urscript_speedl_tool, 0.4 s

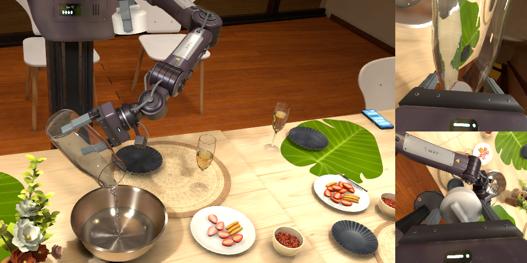R -117 380 1062, 21 97 -12, 0 -12 -99, 84. L -214 641 899, -84 46 -28, -36 -87 -34, 94. Camera 813, 7 54 84, 99 -13 0

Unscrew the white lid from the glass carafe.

speedl(in_tool([0.000, 0.000, 0.000, 0.00, 0.00, 0.00]), a=5) # right
rq_move(93) # right
speedl(in_tool([-0.001, -0.009, 0.004, 0.02, 0.03, 0.06]), a=5) # left
rq_move(70) # left
